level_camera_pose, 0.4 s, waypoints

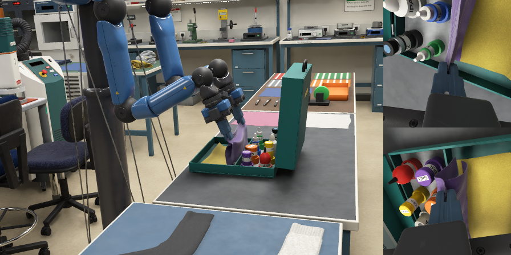R 100 459 1461, 36 93 -12, -88 38 30, 2. L 164 459 1645, 36 93 -12, -88 38 30, 2. Base. Camera 586, -2 28 96, 100 6 0
R525615615536593488412538530002 L541615661536593488412538530002 B500500500

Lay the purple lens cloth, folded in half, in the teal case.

R512627620533594488411535530000 L528627666533594489412535531000
